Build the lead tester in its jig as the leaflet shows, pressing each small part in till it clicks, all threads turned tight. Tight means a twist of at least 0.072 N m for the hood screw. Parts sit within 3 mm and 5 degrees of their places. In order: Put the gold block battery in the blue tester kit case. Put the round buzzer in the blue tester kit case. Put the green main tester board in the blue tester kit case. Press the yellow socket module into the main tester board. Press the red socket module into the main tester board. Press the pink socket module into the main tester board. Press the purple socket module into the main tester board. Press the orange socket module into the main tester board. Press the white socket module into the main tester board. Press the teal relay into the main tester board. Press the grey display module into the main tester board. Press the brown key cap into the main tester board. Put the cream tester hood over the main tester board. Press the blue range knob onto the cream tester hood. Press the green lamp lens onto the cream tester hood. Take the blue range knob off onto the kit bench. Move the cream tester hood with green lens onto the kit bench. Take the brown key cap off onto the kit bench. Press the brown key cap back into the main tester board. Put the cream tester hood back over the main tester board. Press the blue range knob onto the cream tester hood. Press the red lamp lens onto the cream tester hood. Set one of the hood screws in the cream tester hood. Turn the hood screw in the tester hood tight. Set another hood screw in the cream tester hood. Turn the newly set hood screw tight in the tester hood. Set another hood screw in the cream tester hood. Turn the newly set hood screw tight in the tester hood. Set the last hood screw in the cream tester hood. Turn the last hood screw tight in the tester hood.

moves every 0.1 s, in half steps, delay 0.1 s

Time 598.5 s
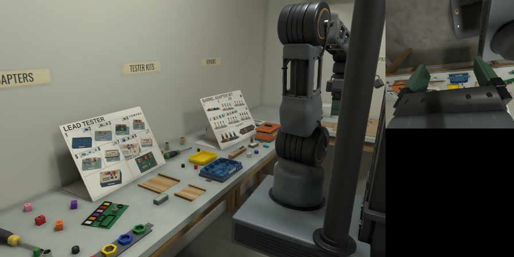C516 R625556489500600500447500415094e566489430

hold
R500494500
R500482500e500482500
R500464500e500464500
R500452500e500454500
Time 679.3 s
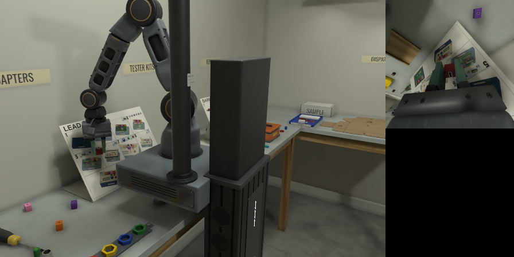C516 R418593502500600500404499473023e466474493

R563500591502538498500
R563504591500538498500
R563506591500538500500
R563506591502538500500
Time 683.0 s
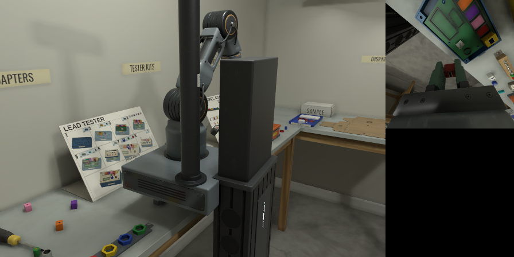C516 R551612536500600501462500593023e531483513

B452499529
B462499523
B477500512
B492500507
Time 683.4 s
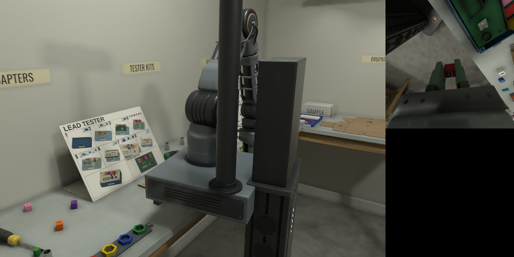C516 R562612531500600501456499590023e543483507

B500500512
B501500526
B500500543
B500500555
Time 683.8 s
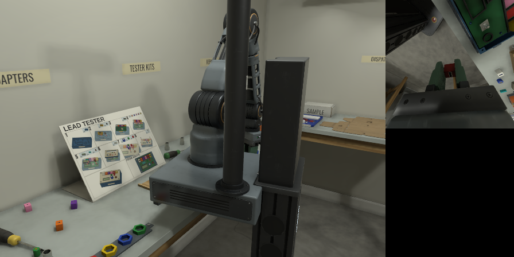C516 R557612533500600501450499587023e540483508

B500500565
B500500571
B500500574
R498500500 B500500574
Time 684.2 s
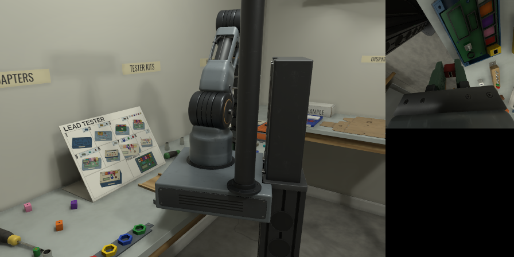C516 R545612537500600501436500577023e531483509

B500500570
B500500564
B500500554
B500500542
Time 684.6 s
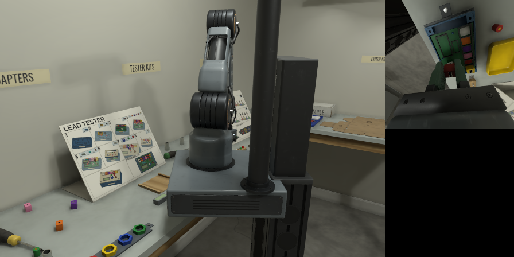C516 R528612538500600501420500561023e523483508

B500500528
R502500500 B500500513
R502500500500502500500
hold
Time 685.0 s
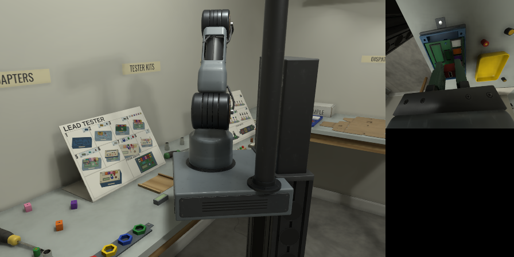C516 R525612538500600501418500557023e520483508

hold
hold
R508504527
R514510551500502500500
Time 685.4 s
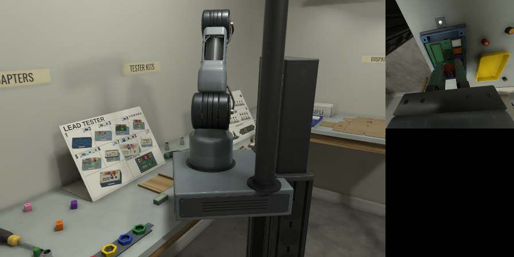C516 R525612540500600501418500557023e521484509

R517514564
R517516562500502500500
R513520545
R508520527
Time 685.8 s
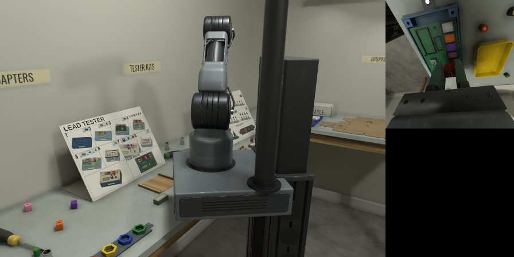C516 R529615552500600500419500558023e523490516

R501512510500500500500
R500504502
hold
hold
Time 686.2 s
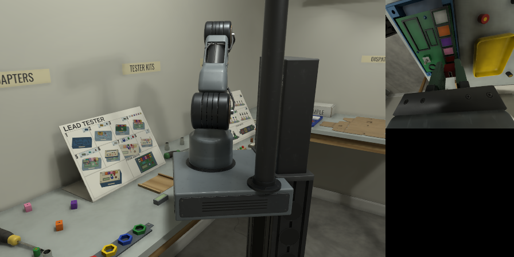C516 R529618554500600500419500558023e523492518

hold
R500514500
R500528500
R500530500
R500524500
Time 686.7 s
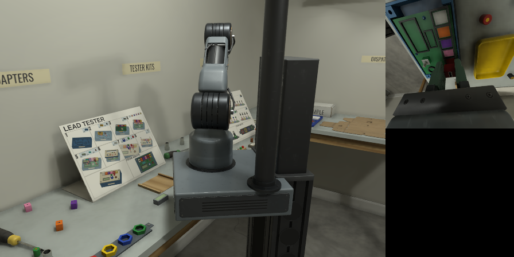C516 R529622554500600500419500558023e524495521

hold
R500504500
hold
hold
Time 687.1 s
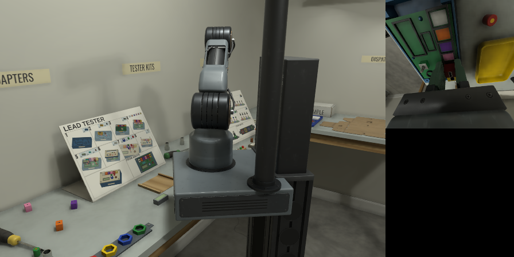C516 R529624554500600500419500558023e524496522

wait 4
R500502500
R500504502
R502504502
R502504500
R500506500
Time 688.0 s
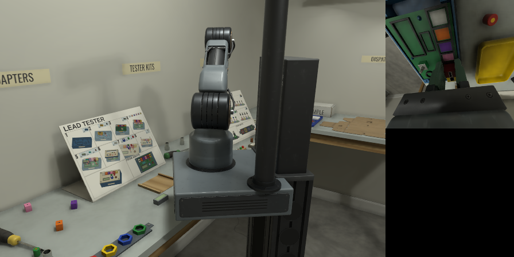C516 R529625554500600500419500558023e524496522

R500512500
R500518500
R500524500
R500530500
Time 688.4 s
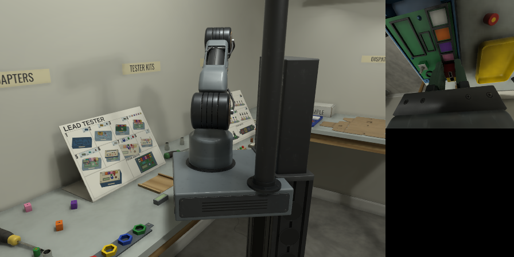C516 R529625554501600501419500558023e524497523

R500528500
hold
hold
hold
hold
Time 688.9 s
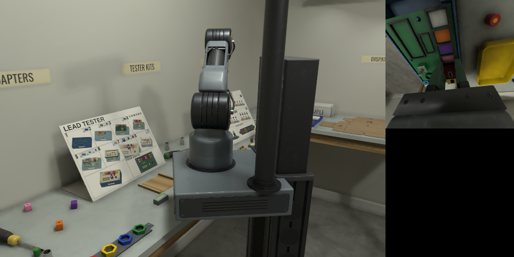C516 R529626554500600501419500558023e524498523

R500514500
R500506500
R500502500
R500500500500500500510
R500500500500500500505
